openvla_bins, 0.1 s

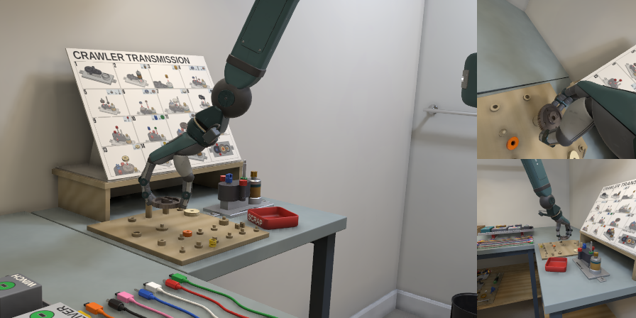R -141 79 1093, -7 98 17, -97 -11 24, 50, tips 16 12 124, 24 77 125, 7 77 125. Base. Camera 336, 5 -98 -17

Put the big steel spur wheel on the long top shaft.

134 113 133 128 132 129 96 128 128 128 128 128 128 128 128 128 128 128 128
